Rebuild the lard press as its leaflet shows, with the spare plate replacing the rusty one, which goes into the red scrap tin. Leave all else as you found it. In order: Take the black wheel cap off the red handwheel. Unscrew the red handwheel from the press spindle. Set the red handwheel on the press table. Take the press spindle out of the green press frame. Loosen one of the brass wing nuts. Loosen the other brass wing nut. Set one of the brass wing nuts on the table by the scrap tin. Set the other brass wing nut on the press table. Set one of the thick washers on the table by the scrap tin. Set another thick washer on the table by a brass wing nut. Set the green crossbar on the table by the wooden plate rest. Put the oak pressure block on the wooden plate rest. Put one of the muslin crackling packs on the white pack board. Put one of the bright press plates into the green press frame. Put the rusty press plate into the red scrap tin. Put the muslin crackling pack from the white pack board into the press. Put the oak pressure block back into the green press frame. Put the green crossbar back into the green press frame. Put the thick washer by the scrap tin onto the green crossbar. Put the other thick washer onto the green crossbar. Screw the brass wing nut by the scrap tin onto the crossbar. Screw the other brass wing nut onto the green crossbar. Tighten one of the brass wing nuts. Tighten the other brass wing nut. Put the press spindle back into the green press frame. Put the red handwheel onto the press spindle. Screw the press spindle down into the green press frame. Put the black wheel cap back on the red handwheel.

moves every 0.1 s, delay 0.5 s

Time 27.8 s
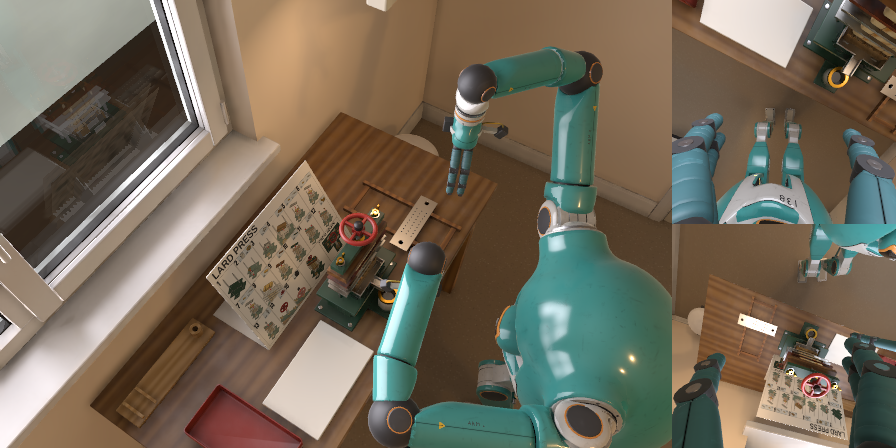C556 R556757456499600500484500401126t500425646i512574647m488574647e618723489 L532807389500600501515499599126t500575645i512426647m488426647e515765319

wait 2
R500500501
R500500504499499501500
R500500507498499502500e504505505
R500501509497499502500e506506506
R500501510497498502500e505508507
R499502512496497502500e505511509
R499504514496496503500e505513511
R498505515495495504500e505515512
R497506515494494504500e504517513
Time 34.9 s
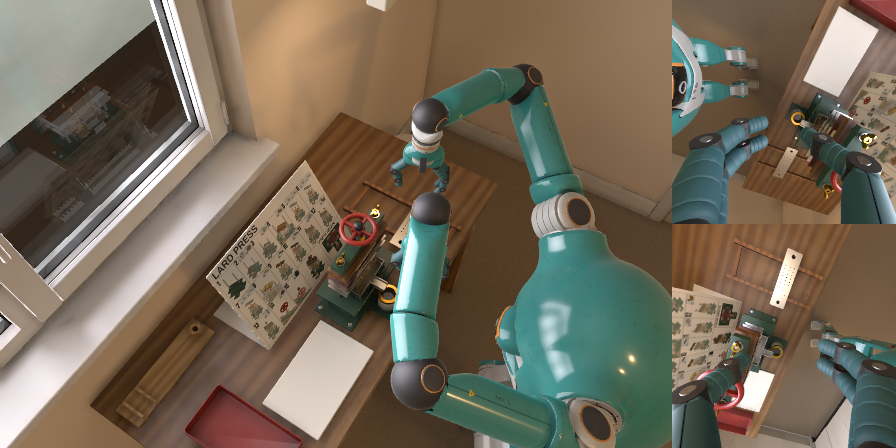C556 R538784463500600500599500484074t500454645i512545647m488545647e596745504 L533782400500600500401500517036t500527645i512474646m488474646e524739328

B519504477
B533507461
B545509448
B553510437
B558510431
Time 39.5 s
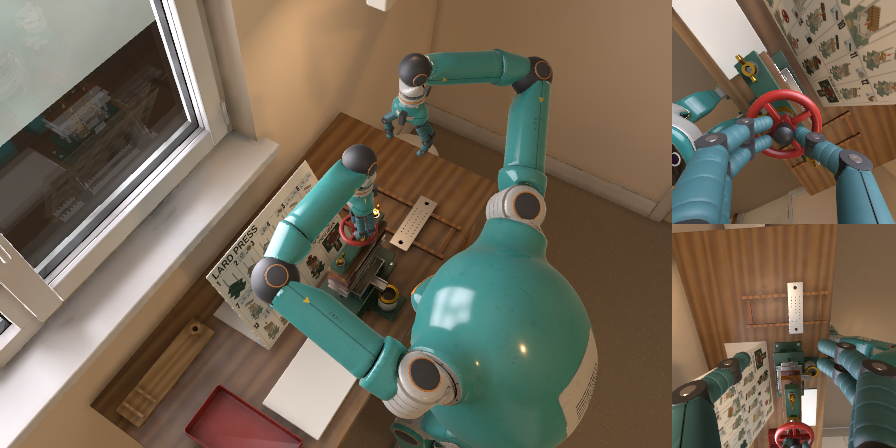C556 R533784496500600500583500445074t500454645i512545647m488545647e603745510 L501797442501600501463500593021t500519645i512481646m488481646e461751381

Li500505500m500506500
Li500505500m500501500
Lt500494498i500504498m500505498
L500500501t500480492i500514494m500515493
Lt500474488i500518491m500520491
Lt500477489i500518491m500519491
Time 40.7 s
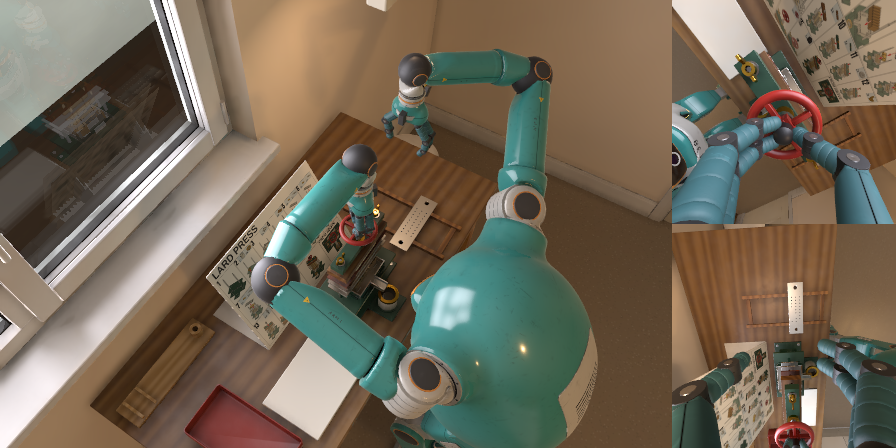C556 R533784496500600500583500445074t500454645i512545647m488545647e603745510 L501797442501600500463500593011t500516645i512489646m488488646e461751381

R485500473 L500491500
R479500463 L500486500t500476488i500521490m500521490
R476500457 L499486499500501500500i500520490
R474500455e461485494 L494484496500502500500t500478489i500519491m500520491
R474500455 L486485491500504500500e496486484
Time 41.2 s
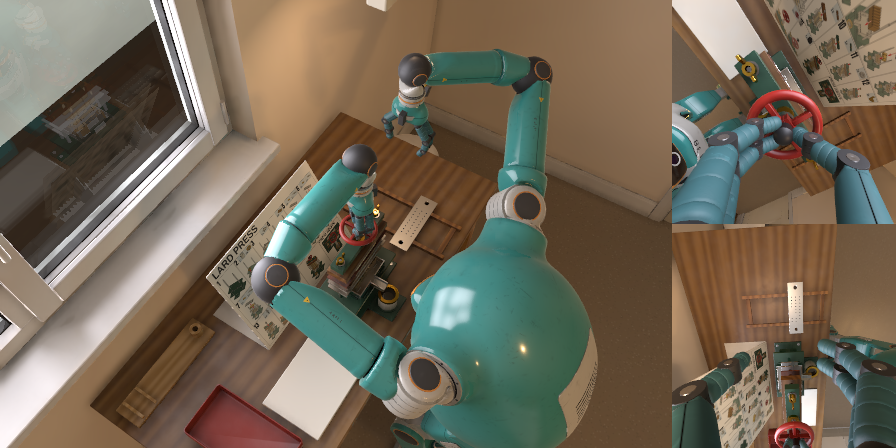C556 R532784495500600500583500445074t500454645i512545647m488545647e601745510 L501797442501600500463500593011t500516645i512489646m488488646e461751381

R474499455 L473494482500507500500e488488471
R475500455 L462504475500509500500
R474501455 L456514471500509500500
R474502456 L456520471500509500500
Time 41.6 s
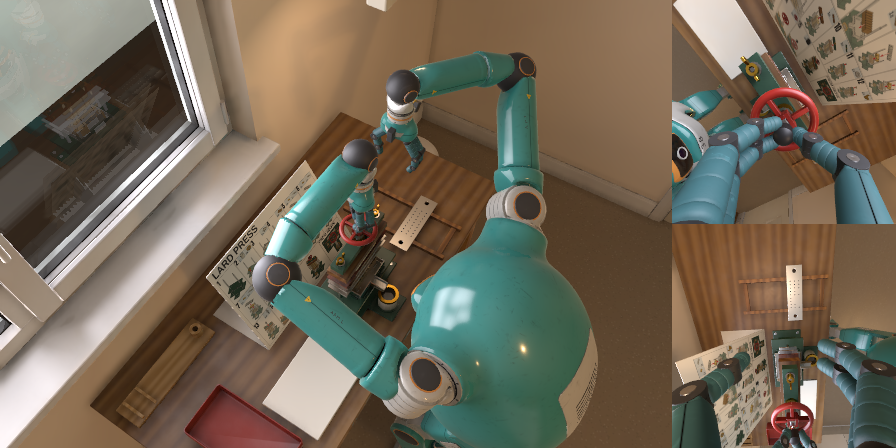C556 R523784479500600500584500445074t500454645i512545647m488545647e586739509 L501791442501600501464500593010t500516644i512490646m488488646e461748380

R476507460 L457524472500510500500
R481513467 L459526473500510500500
R489518480 L459528473500510500500
R496519491 L460529474500510500500
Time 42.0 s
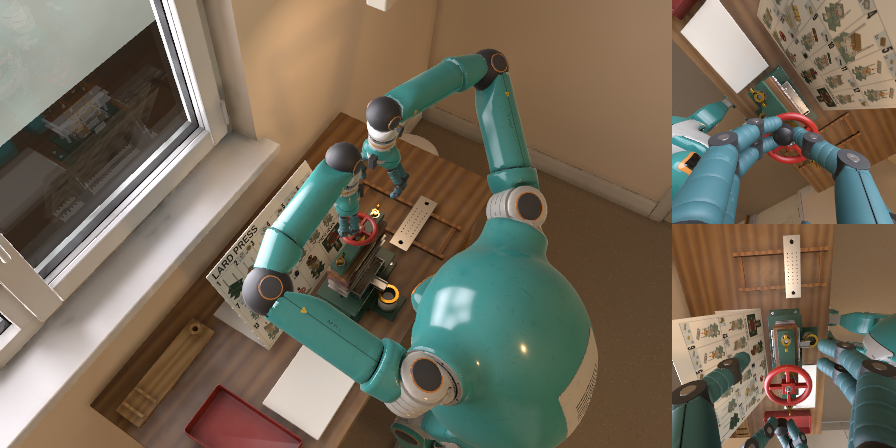C556 R513784461501600500583500445074t500454645i512545647m488545647e572735504 L491789435501600501473499596010t500516644i512490646m488488646e457746370

R499512498 L460530474499510500500
R500504500 L460530474499510501500
Re503496499 L460530473500510501500
L460530473500510500500e500510468
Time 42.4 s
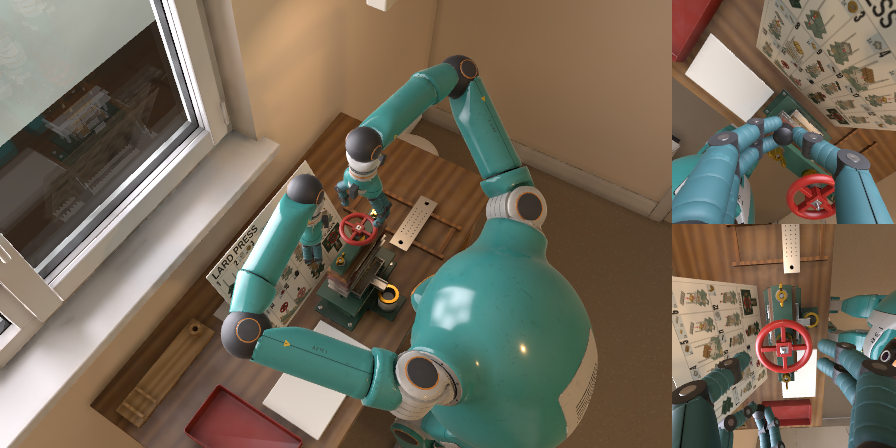C556 R502788443501600500583499445074t500454645i512545647m488545647e553733496 L470801421501600501489499599010t500516644i512490646m488488646e447757349

L460530473500509500500e501510472
L460529475501509500500t500477488i500520490m500521490e501514476
L460531474500510500500t500478490i500519491m500520491e502517477
L460529474500510501500e503513480
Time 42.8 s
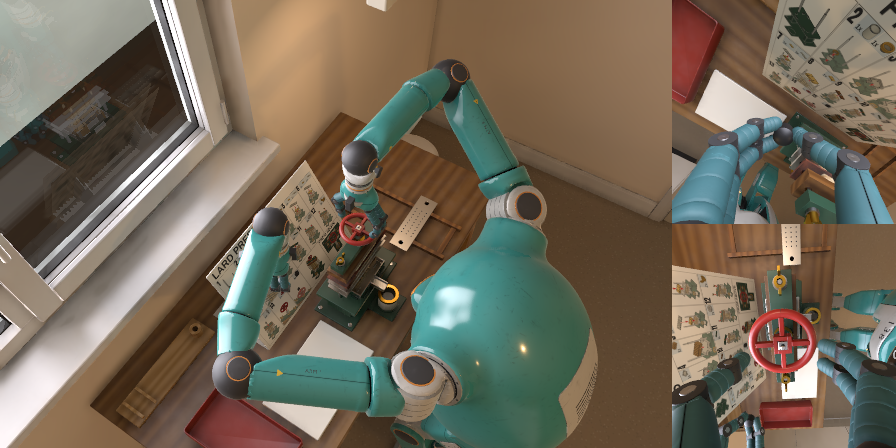C556 R502792442500600500583500445074t500454645i512545647m488545647e552734496 L453814409501600500504500600010t500516644i512490646m488488646e445765334

L461530474500510501500e503512483
L461533474500510501500
L461531474500510501500
L461531474500510501500t500477488i500520490m500521490
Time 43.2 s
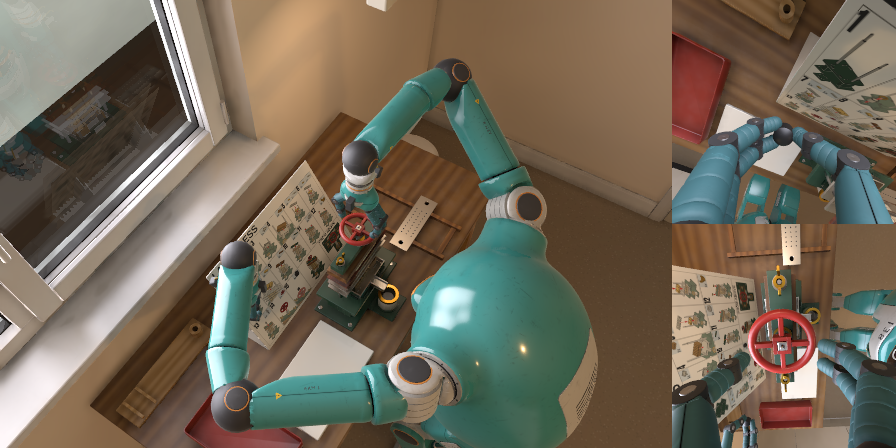C556 R502792442500600500583499445074t500454645i512545647m488545647e553733496 L435827397501600500518499598010t500516644i512490646m488488646e445771323

L462532475500510500500t500474486i500523488m500523488
L462533475501510500500t500477489i500520490m500521490
L464535476501510501500t500474486i500523488m500524488
L468537479500510501500t500471484i500525487m500526487
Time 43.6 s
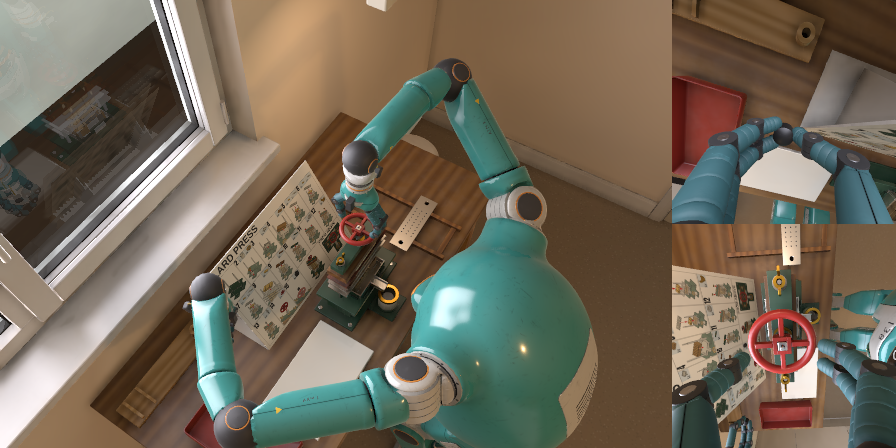C556 R502792442500600500583500445074t500454645i512545647m488545647e553733495 L418840386500600500533500594010t500516645i512490646m488488646e446776318

L479535487500507501500t500470482i500526485m500527485
L490530494500504501500m500527486
L497518498500502501500t500472485i500524487m500525487
Lt500478489i500520490m500521490
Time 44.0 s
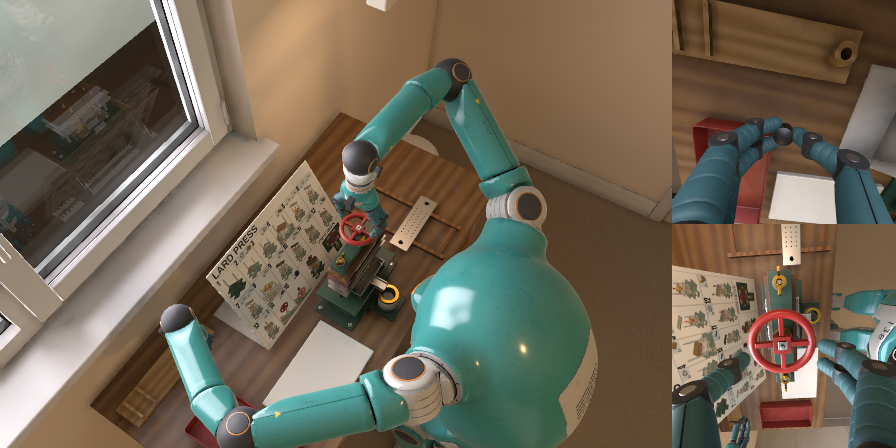C556 R502792442500600500583500445074t500454645i512545647m488545647e553733495 L401855374501600500547499589010t500516644i512490646m488488646e446783318

Lt500479491i500519491m500520491
hold
R502501500 L500501500499500501500t500477489i500520490m500521490
R511503502 L500506501497500503500t500475487i500521489m500522489
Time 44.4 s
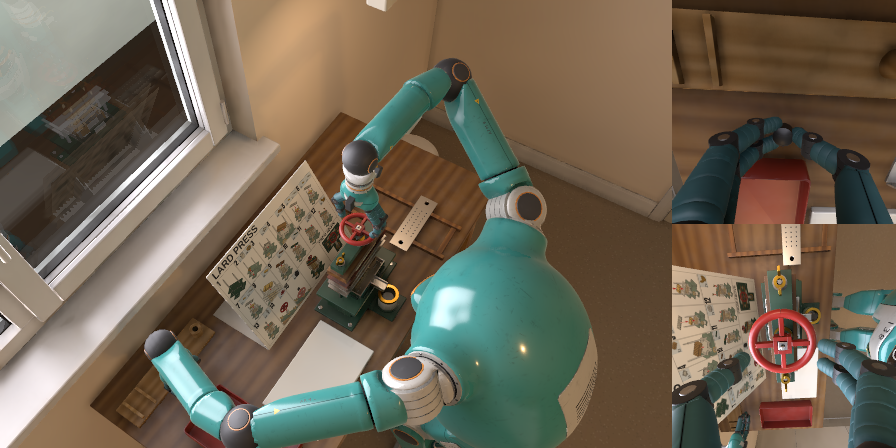C556 R502792442500600500583500445074t500454645i512545647m488545647e553733495 L393869369501600500555500584009t500515644i512490646m488488646e446790322

R520506503 L501512502496500504500t500474487
R520509503 L501513502496501504500
R514512502 L500512500
R507514501500500500500 L499508500
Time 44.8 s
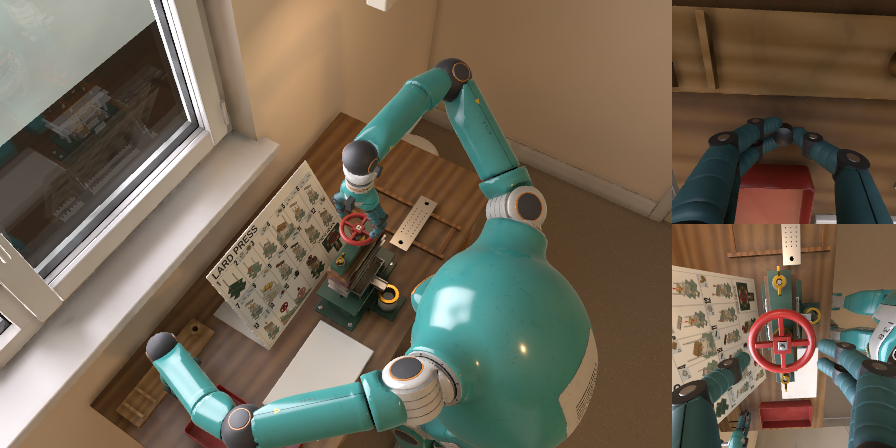C556 R502792442500600500583500445074t500454645i512545647m488545647e553733496 L393869369500600500555500584010t500516645i512490646m488489646e446790321

R502513500 L500507499t500481491i500517492m500517492
R499510500 Lt500493498i500506498m500506498
R498506500 L499506499t500501501i500499500m500499500
R496502499 L499505499t500503501i500499500m500499500
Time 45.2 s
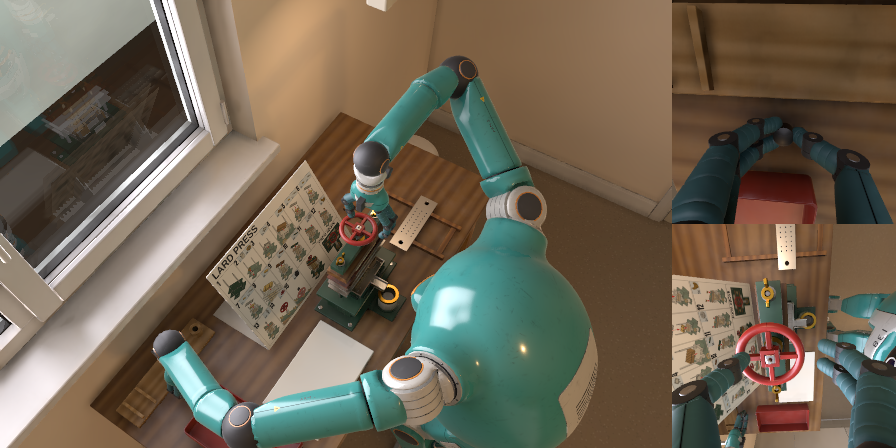C556 R509795443500600500583500445074t500454645i512545647m488545647e558734499 L393874370495600495555507583010t500516644i512490646m488489646e446792323

R493500498 L500504499t500504500i500498499m500498499
R492500497 Lt500506500i500498499m500498499
R492500496t500499500 L500501500t500514501i500487499m500488499
R493499495 L500490500t500517503i500485500m500486500
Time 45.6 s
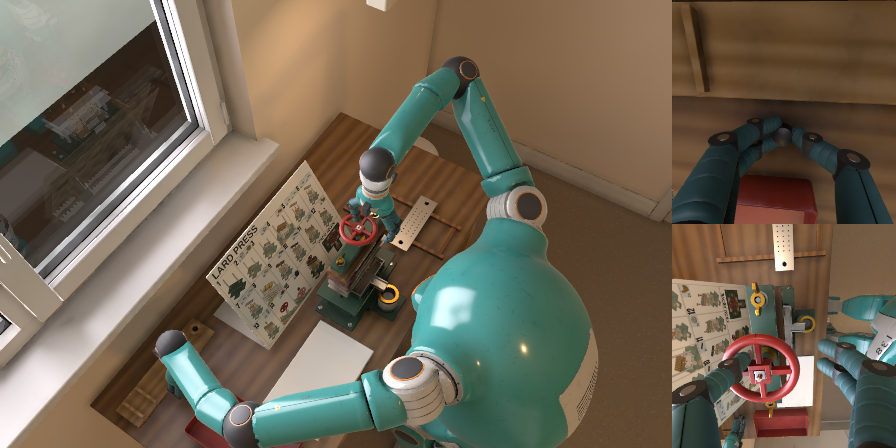C556 R510800443500600500583500445073t500454645i512545647m488545647e557736500 L393874370495600495555507583011t500515644i512488647m488487647e446792323

R494499494 L501476501t500517503i500489500m500490500
R495499493 L507464502500499500500t500504501i500496500m500497500
R494499490500499501500t500497501 L516459504t500496500i500501500
R494499484 L524458506501500499500t500494500
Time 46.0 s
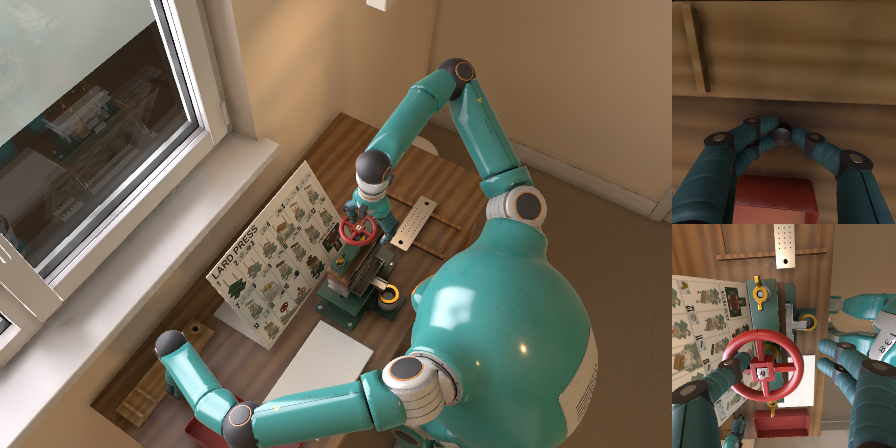C556 R508800442500600500583500445073t500455645i512545647m488545647e555736498 L393874370495600495555507583016t500517643i512485646m488484646e446792323

R496499478t500497500 L530458508t500499500i500498501m500498501e503475484
R504499476 L533459509501499498500t500501500e503474488
R513499480 L535459510i500498500e503478491
R521499488t500501500 L537459511m500499500
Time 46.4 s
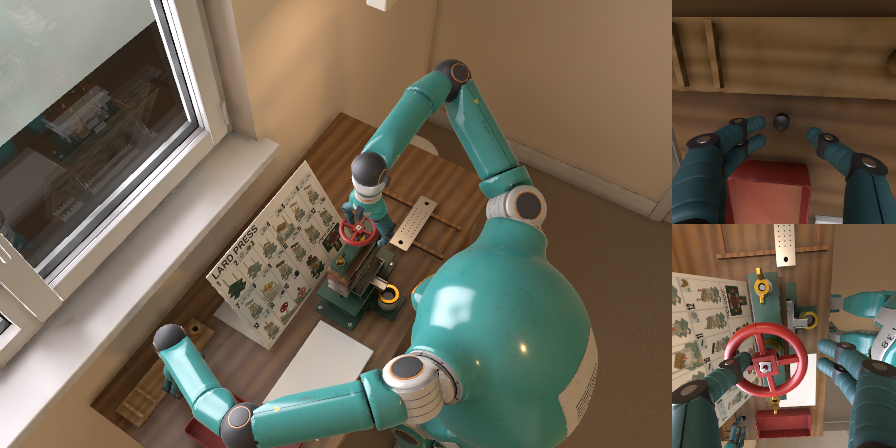C556 R506800441501600500583500444072t500455645i512545647m488545647e552736497 L396863371494600495555507583043t500533646i512473646m488473646e446785319

R526499497t500503500 L537460512501500498500
R524499509t500504500 L536460511
R520499521t500505500 L536459511
R510500527 L536459512500499499500
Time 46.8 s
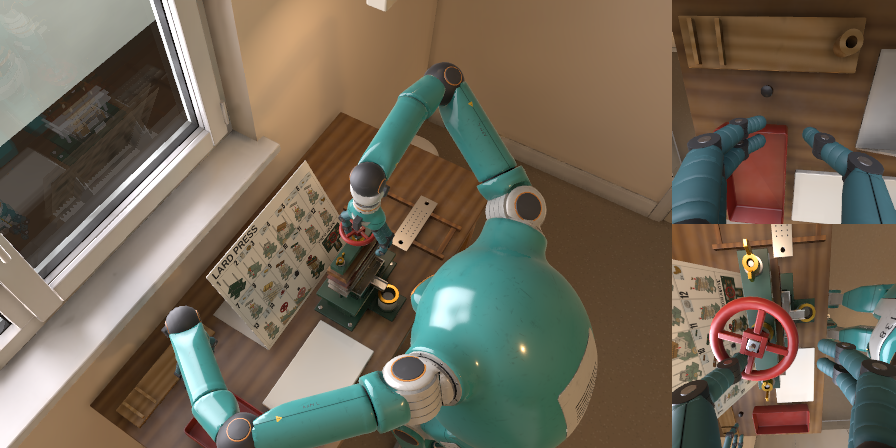C556 R506800433500600500583500444076t500451646i512545647m488545647e548734493 L407847374495600496554506584041t500530646i512472647m488472647e447776313

R498500527e519505512 L536460512500499498500
R487500522 L535460511501500498500
R480499515t500498500 L535461511501500498500
R475499504 L536460511e499483512
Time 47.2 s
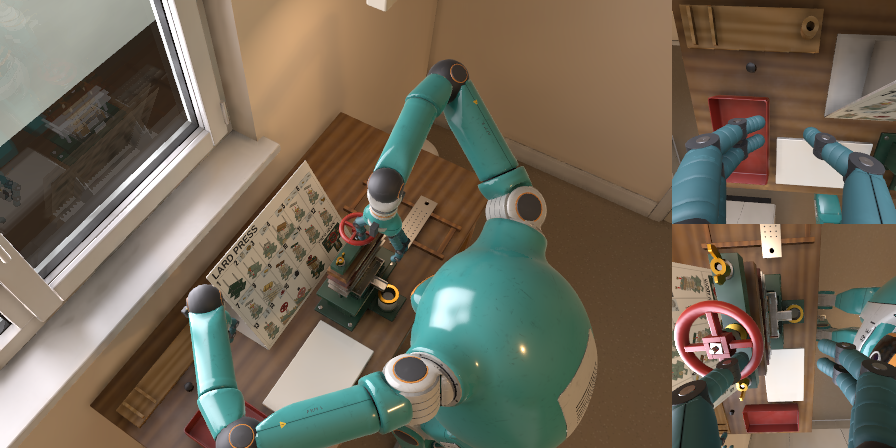C556 R515799431499600500584501446074t500453646i512545647m488545647e552733495 L423829378496600497554504584042t500530646i512471647m488471647e449769310

R474500494t500496500 L536460512
R480500484 L535460511501499499500
R489501477t500496500 L535463510
R500499475 L530466508500500498500e503479514
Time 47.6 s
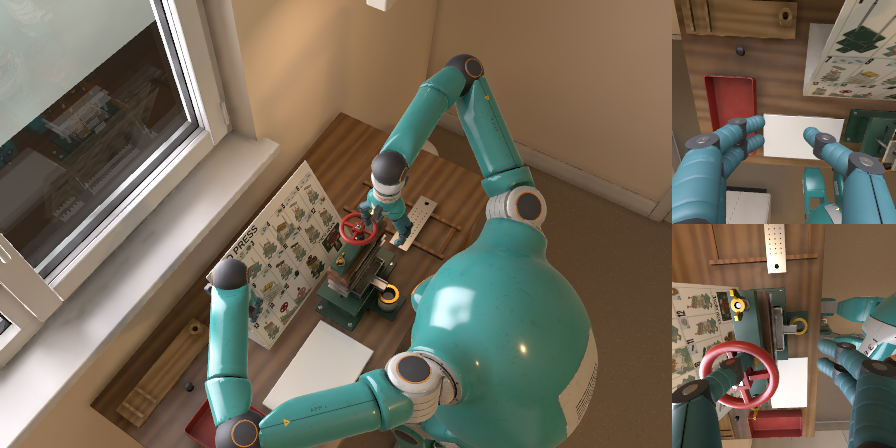C556 R514799442500600500584500445070t500457646i512545647m488545647e560736500 L441809384498600498554503584042t500530646i512471647m488471647e449761313

R510499477 L523474507e505477510
R519499483 L513485504500500499500e504485505
R524498492
R525500504t500503500
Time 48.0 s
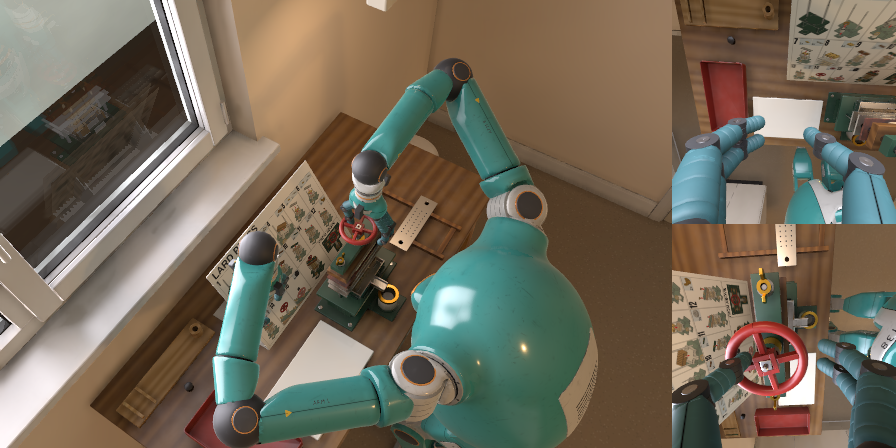C556 R505799439500600500583500445073t500454646i512545647m488545647e550735495 L456792389498600500553501585042t500530646i512471647m488471647e449754320

R523499515
R515500526t500502500
R504500528
R491500524
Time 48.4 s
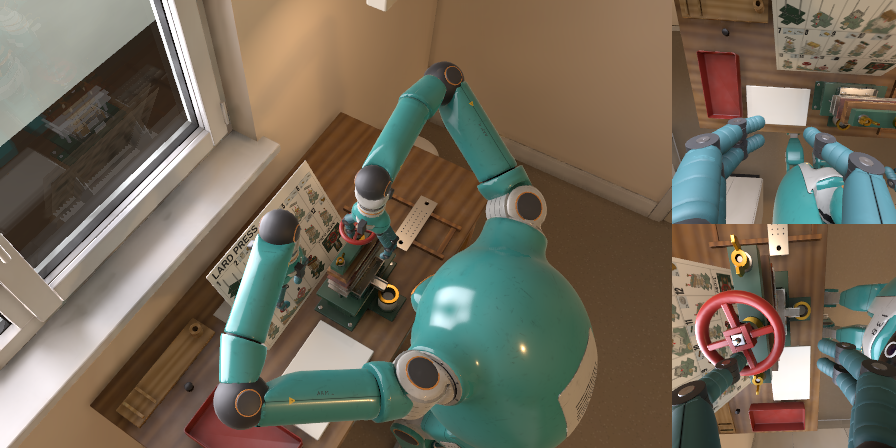C556 R510799430500600500584501445078t500450645i512545647m488545647e550732493 L464783391500600500553500585042t500530646i512471647m488471647e451747323

R482500519
R477500509e492502497
R475499499t500497500e484498491
R478499488
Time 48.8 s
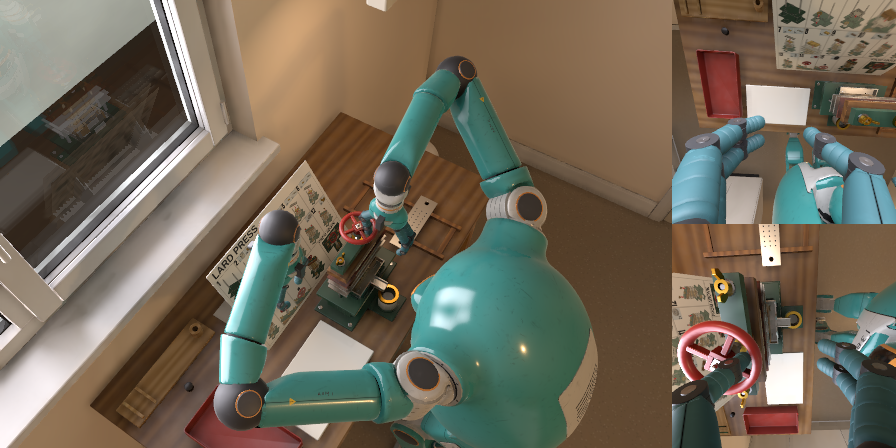C556 R518798437499600500584500445072t500455646i512545647m488545647e559734499 L465783391500600500553500585042t500530646i512471647m488471647e451747323

R484499480t500497500
R495500476t500497500
R505499475
R515499480
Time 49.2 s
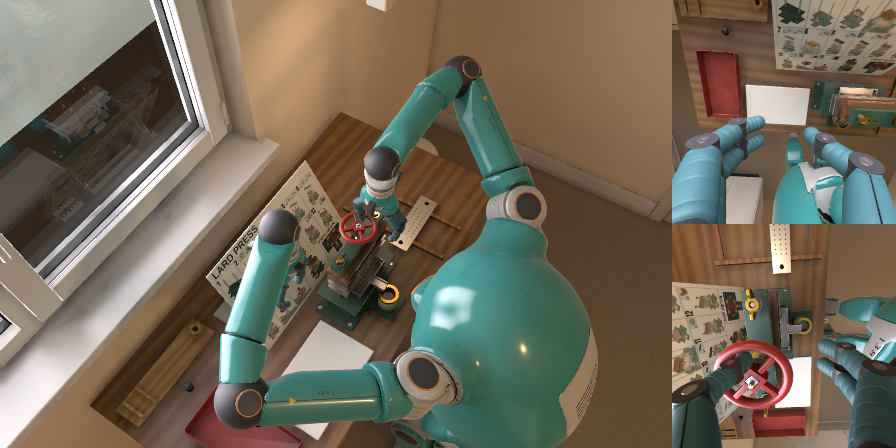C556 R510798443500600500583500445072t500456646i512545647m488545647e556736499 L464783391500600500553500585042t500530646i512471647m488471647e450747323

R522499488
R525499499t500502500
R524500510t500503500
R519500522t500503500
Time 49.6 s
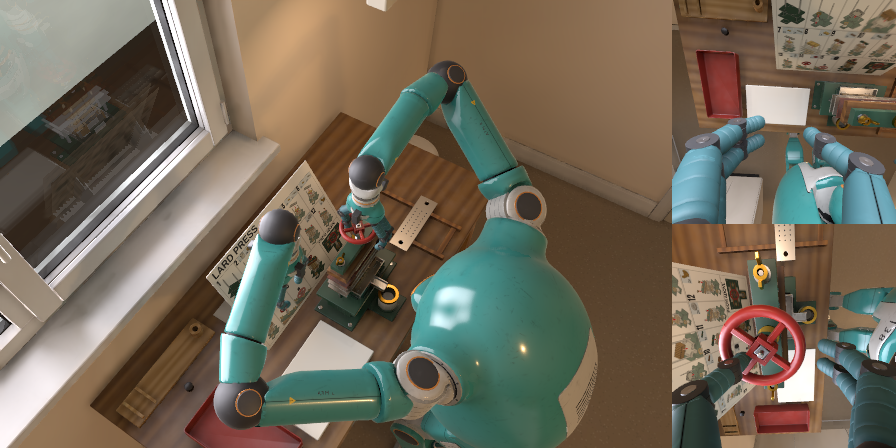C556 R505798434500600500583500445075t500453646i512545647m488545647e549734493 L464783391500600500553500585042t500530646i512471647m488471647e450747323

R510500528t500501500
R497500527e518505512
R486500522
R479500513
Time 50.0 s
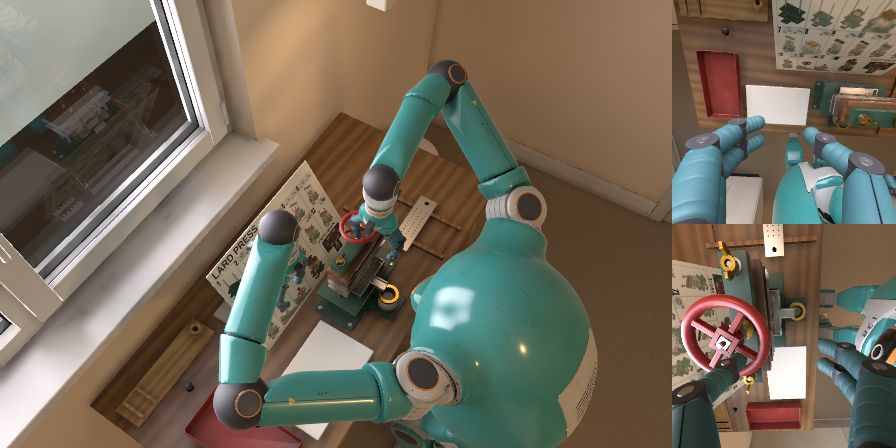C556 R514797430499600500584501446075t500452646i512545647m488545647e553732495 L464783391500600500553500585042t500530646i512471647m488471647e450747322

R475500504t500497500
R476499493
R480499484t500496500
R490499477
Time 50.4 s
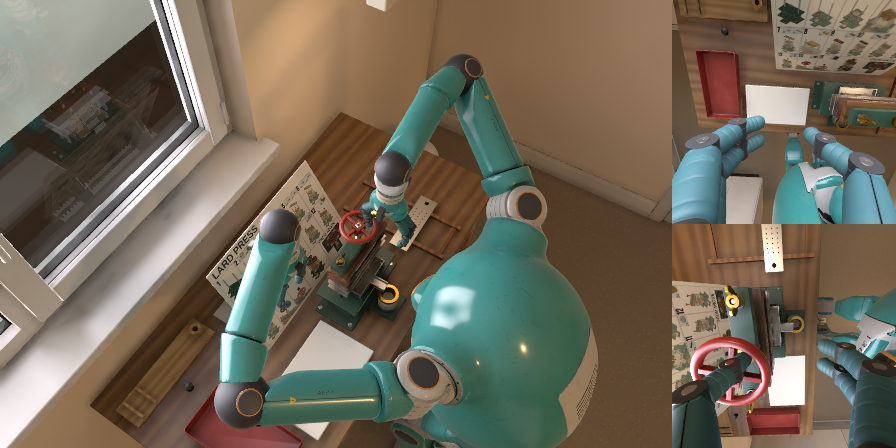C556 R516797441500600500584500445072t500456645i512545647m488545647e560735500 L464783391500600500553500585042t500530646i512471647m488471647e450747323

R500500474
R511500478
R519499484
R524499494
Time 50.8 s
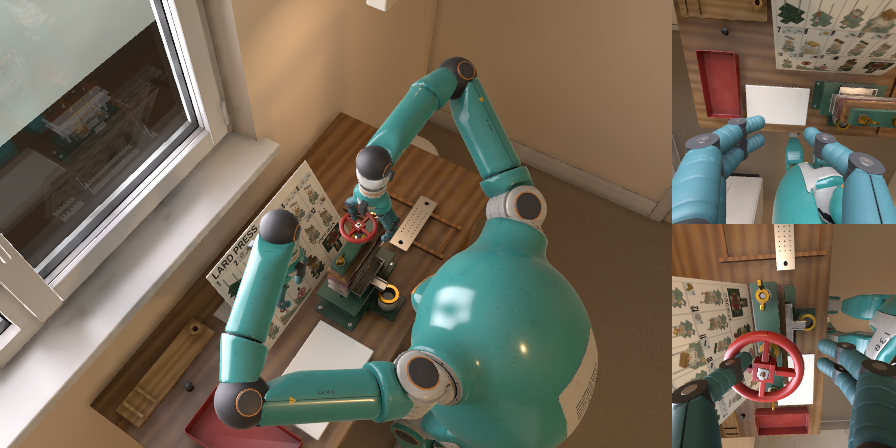C556 R506797441500600500583500445073t500455645i512545647m488545647e553735497 L464783391500600500553500585042t500530646i512471647m488471647e450747323

R526499504t500502500e519495508
R522500517t500503500
R515500526t500502500
R502500528
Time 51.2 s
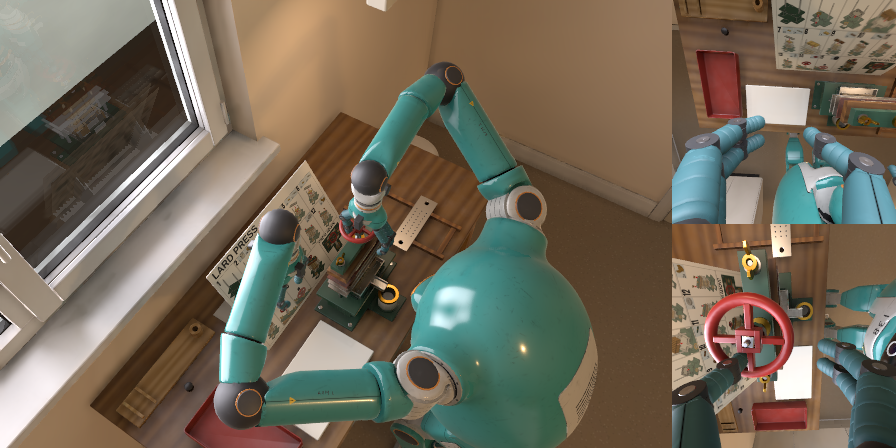C556 R508797431500600500583500445077t500451645i512545647m488545647e549733493 L464783391500600500553500585042t500530646i512471647m488471647e450747323

R493498524t500495500i500504500m500504500
R492489514t500485500i500513500m500513500
R493481505t500478499i500515500m500515500
R485481502t500479498
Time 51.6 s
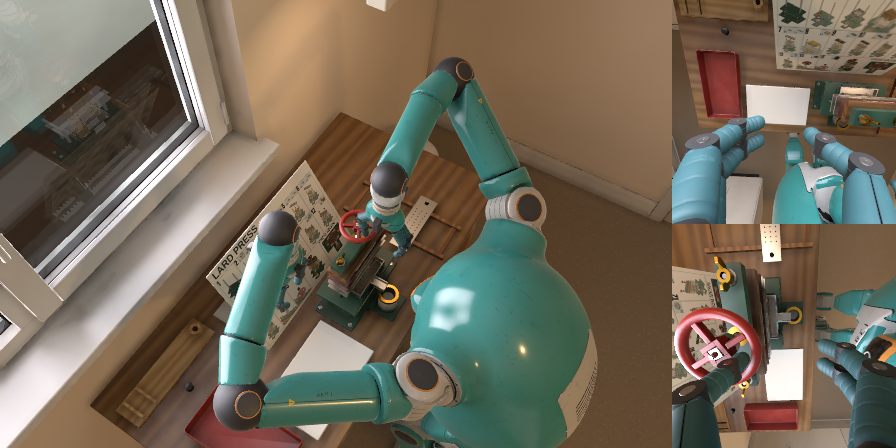C556 R517796434499600500584501446073t500454645i512545647m488545647e558733498 L464783391500600500553500585042t500530646i512471647m488471647e450748323

R475487501499500500500t500491499
R469493501t500501500
R470497501t500505501e484499492
R482499501500500501500
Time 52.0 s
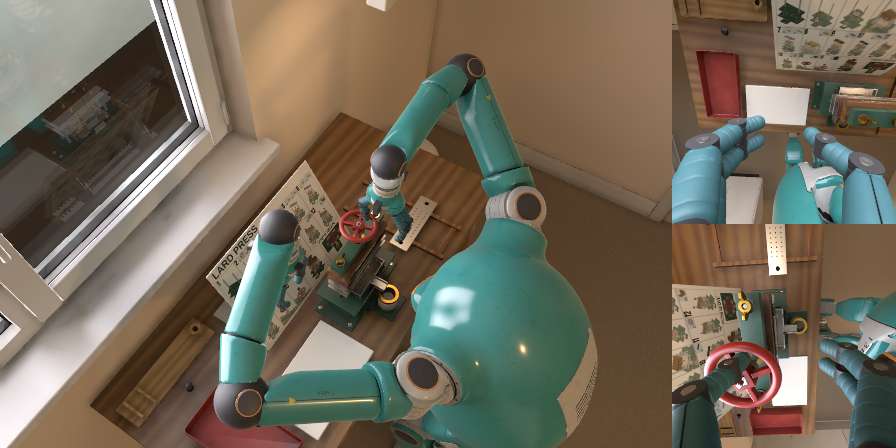C556 R515793442500600500584500445088t500448646i512553647m488553647e561733500 L464783391500600500553500585042t500530646i512471647m488471647e450748323

hold
hold
hold
R500508500
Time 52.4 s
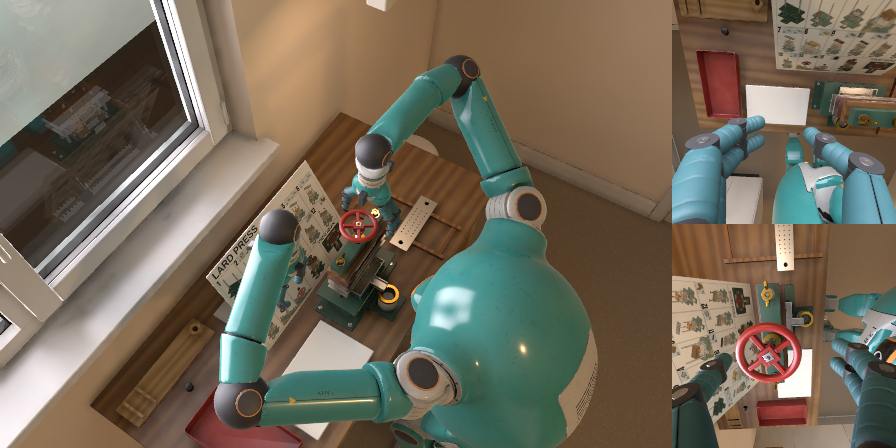C556 R505788442500600499584499445108t500435645i512560647m488560647e554733496 L464783391500600500553500585042t500530646i512471647m488471647e450747323

R500516500
R500518500
R500516500
R500511500
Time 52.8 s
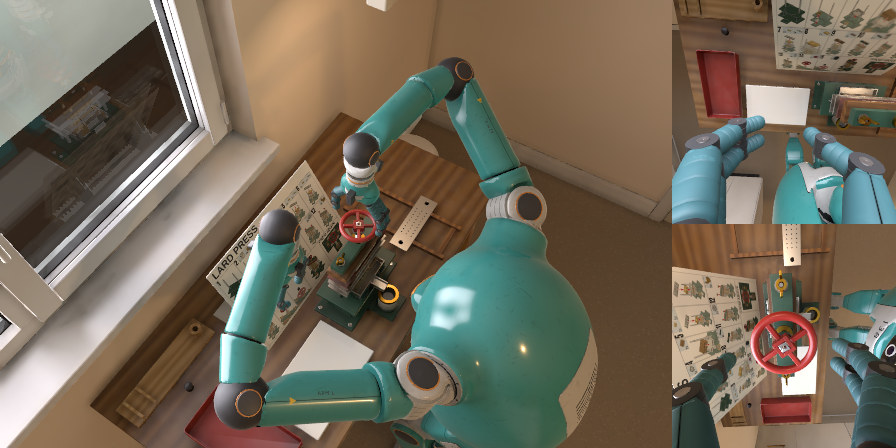C556 R502788443499600499584500445105t500438645i512560647m488560647e554733496 L464783391500600500553500585042t500530646i512471647m488471647e450747323

R500506500
R500503500
hold
hold
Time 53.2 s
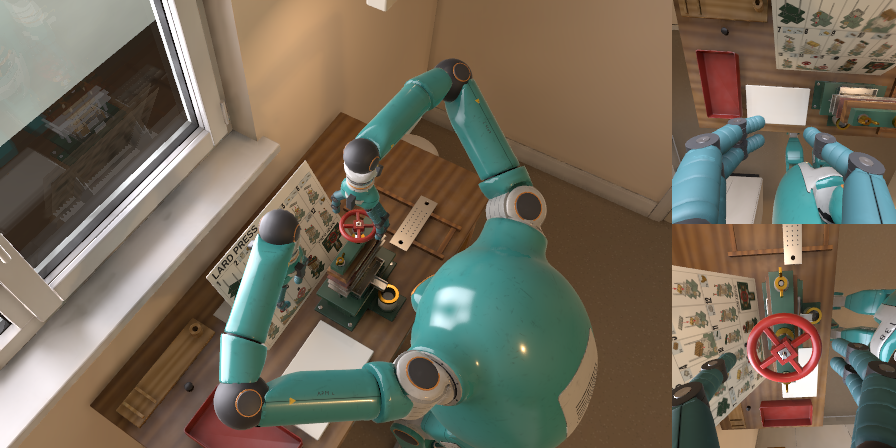C556 R502794443499600499584500445105t500438645i512560647m488560647e553736497 L464783391500600500553500585042t500530646i512471647m488471647e450747323

Rt500504500i500497500m500497500
Ri500496500m500496500
Rt500504500i500496500m500496500
Rt500503500i500496500m500496500
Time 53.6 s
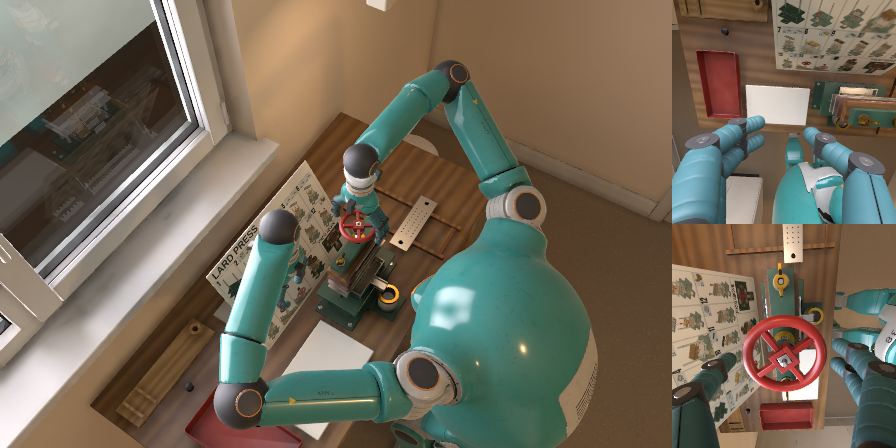C556 R502797443499600499584500445105t500438645i512560647m488560647e553737498 L464783391500600500553500585042t500530646i512471647m488471647e450747323

Ri500496500m500496500
Rt500503500i500496500m500496500
Rt500503500i500496500m500496500
Rt500503500i500496500m500496500
Rt500503500i500501500m500501500
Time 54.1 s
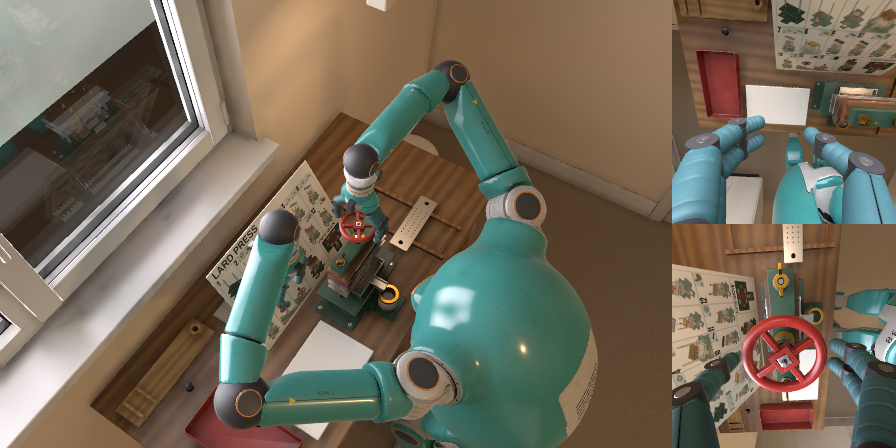C556 R502797443499600499584500445096t500442645i512556647m488556647e553737498 L464783391500600500553500585042t500530646i512471647m488471647e450747323

R500500500t500504500i500501500m500501500
Rt500502500i500497500m500497500
Rt500509501i500491500m500491500
Rt500516500i500485500m500485500
Rt500518500i500485500m500485500
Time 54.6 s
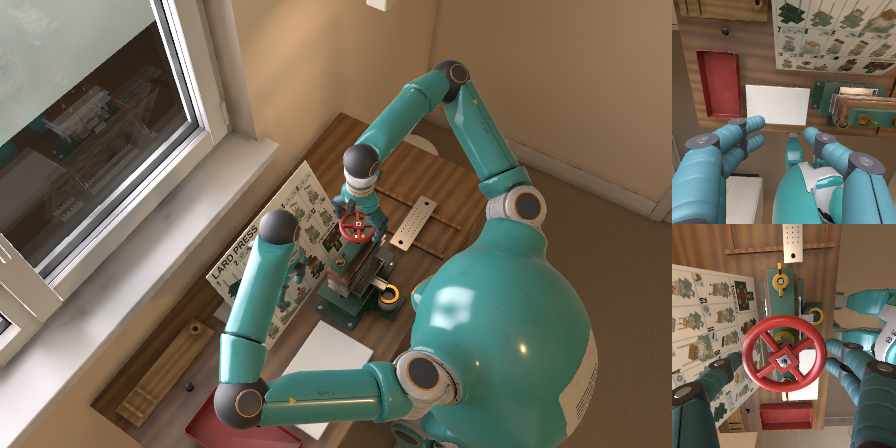C556 R502797443499600499584500445090t500447645i512553647m488554647e553737497 L464783391500600500553500585042t500530646i512471647m488471647e450747323

R500499500t500520499i500485500m500484500 L502500502
R500492500 L509499513
R500485500 L518498525
R500479500 L526498535
R500477501 L530498539
R504477506 L532497542e506488547
R509481514 L531497541
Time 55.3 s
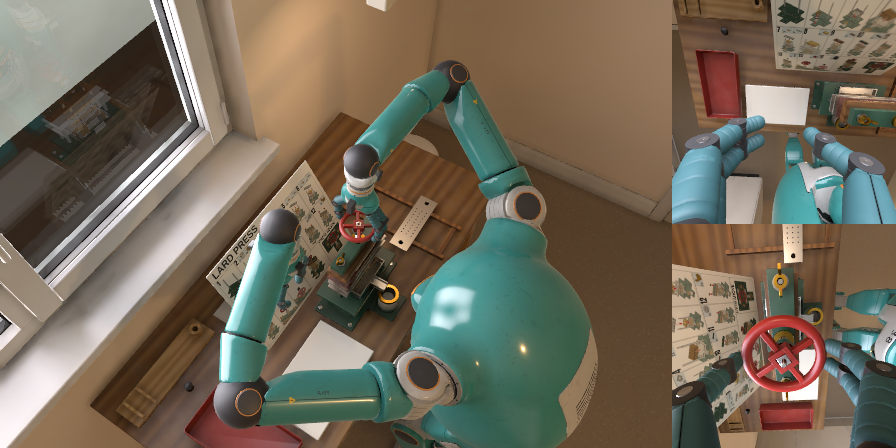C556 R502795442499600499584500445086t500448646i512551647m488551647e553736497 L466783393500600500553500585042t500530646i512471647m488471647e450747325

R518490526 L532497541
R525502537e538507520 L532498541
R528512543e545512522 L532498542501500500500
R529517544e546516520 L530500541
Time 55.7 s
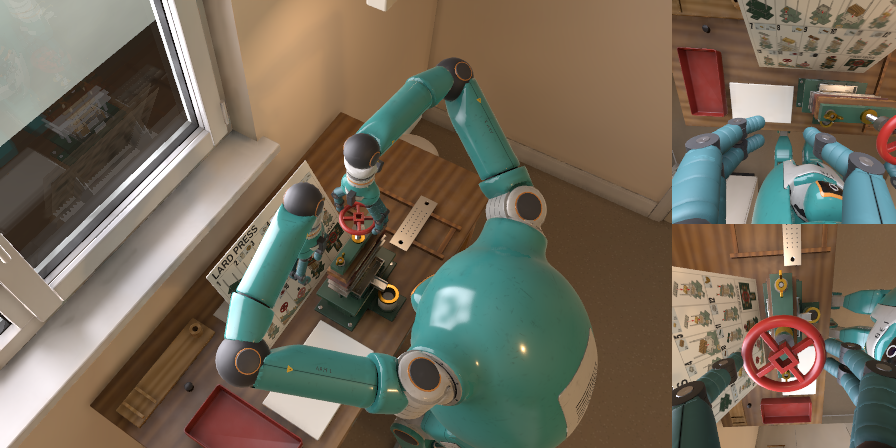C556 R502786444499600499584500445086t500448646i512551647m488551647e555733497 L478782410500600499553500585042t500530646i512471647m488471647e451743345

R529522542e545519517 L527506537
R528524541e545519513 L523511531
R526528539e543519509 L514517518
R525530538e540518505 L506518508
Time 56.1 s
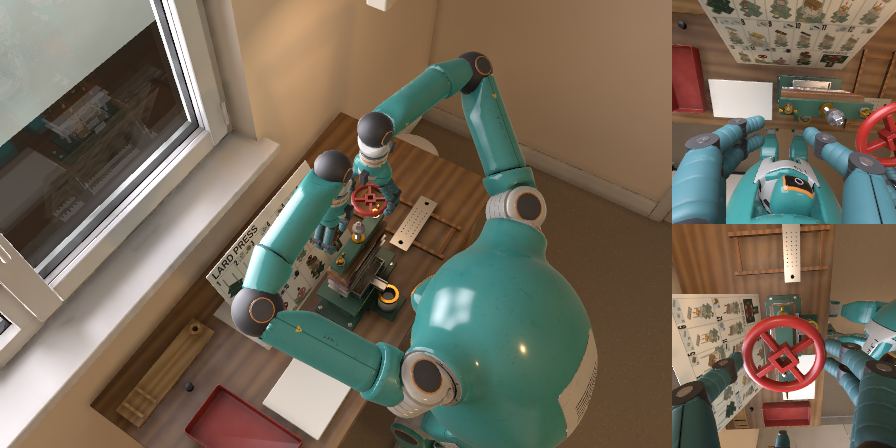C556 R512786458499600499584500445086t500448646i512551647m488551647e570736505 L492780428501600500553500585042t500530646i512471647m488471647e457740365

R524533536e539518503 L501512501
R523534534e536513499 L500504500
R524536534e533513497
R523537534e530512496
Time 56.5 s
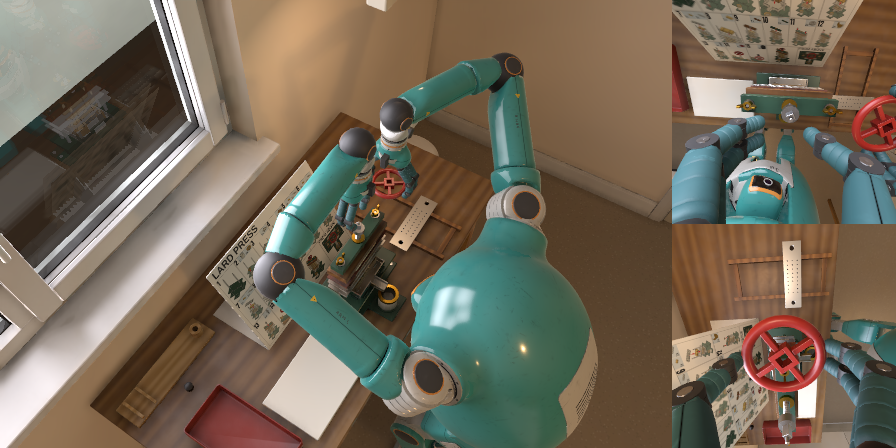C556 R523795474499600499584500445086t500448646i512551647m488551647e586742510 L501784441501600500553500585042t500530646i512471647m488471647e463740377

R523537534
R523537534
R522537533
R522537533
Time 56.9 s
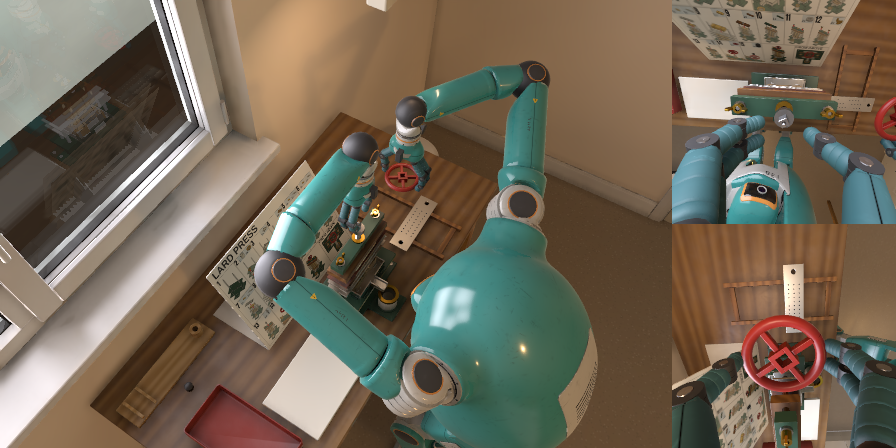C556 R533811490499600499584500445086t500448646i512551647m488551647e603750511 L502788442501600500553499585042t500530646i512471647m488471647e464742379

R522537534
R523537534
R523537533
R522538533
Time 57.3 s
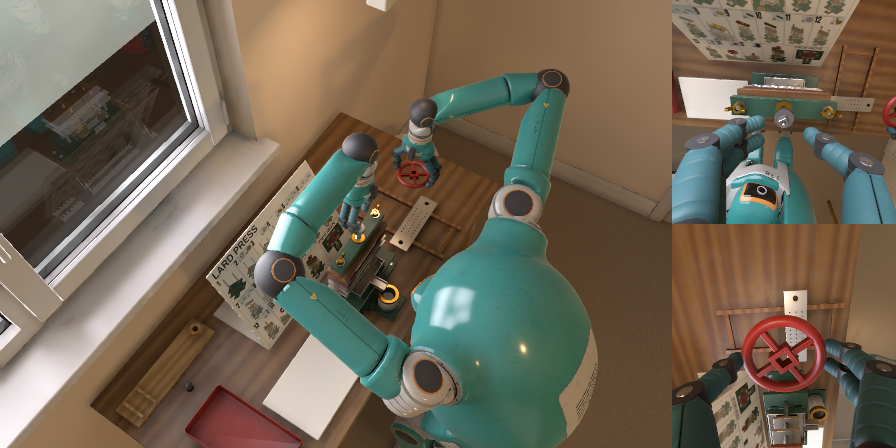C556 R545829507499600499584500445086t500448646i512551647m488551647e617755509 L502788442501600500553499585042t500530646i512471647m488471647e463742379

R520540531
R519541528
R513538519
R506532509
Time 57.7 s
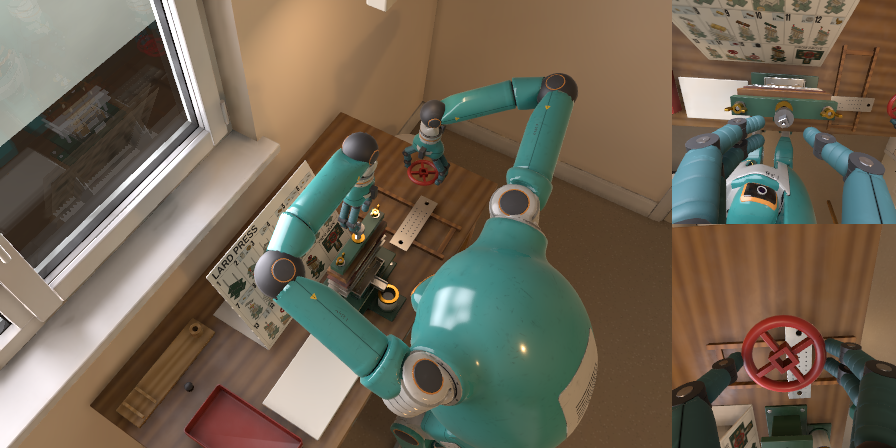C556 R555846522499600499583500445086t500448646i512551647m488551647e621757508 L502788442501600500553499585042t500530646i512471647m488471647e463742379

R501518503
R501505500
hold
hold
